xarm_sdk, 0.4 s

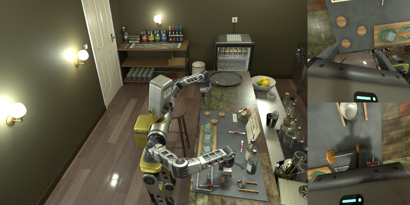R 488 -280 63, 0 0 -100, -1 -100 0, 4. L 366 368 204, 20 -8 -98, -36 -93 0, 110. Base. Camera 361 -1300 1249, -22 82 -54, 98 20 -8
right.set_servo_cartesian([488.4, -280.0, 62.6, 179.9, -0.2, -0.6])
right.set_gripper_position(28)
left.set_servo_cartesian([366.3, 367.7, 204.2, -180.0, -12.4, -20.8])
left.set_gripper_position(849)
base.move(0.0, 0.0, 0.0)

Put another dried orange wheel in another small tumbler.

right.set_servo_cartesian([488.3, -279.5, 81.6, 179.9, -0.2, -0.6])
right.set_gripper_position(33)
left.set_servo_cartesian([366.0, 367.6, 204.4, -180.0, -12.4, -20.8])
